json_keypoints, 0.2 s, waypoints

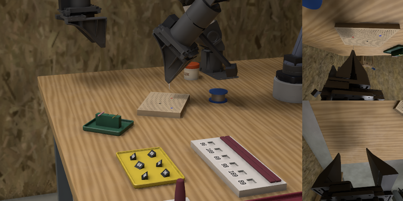R 397 -295 115, -1 2 -100, -2 100 2, 75. L 296 -67 62, 42 -49 -76, 76 65 1, 0. Camera 754 938 373, -36 -88 -31, -93 38 0
{"right": {"points": [398.1, -297.5, 235.1, 397.7, -342.1, 114.0, 396.3, -247.1, 116.3]}, "left": {"points": [245.6, -8.6, 153.4, 304.2, -60.9, 62.0, 288.7, -74.0, 61.9]}}

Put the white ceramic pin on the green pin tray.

{"left": {"points": [278.6, -7.3, 174.3, 333.2, -54.7, 78.0, 318.1, -67.8, 78.0]}}
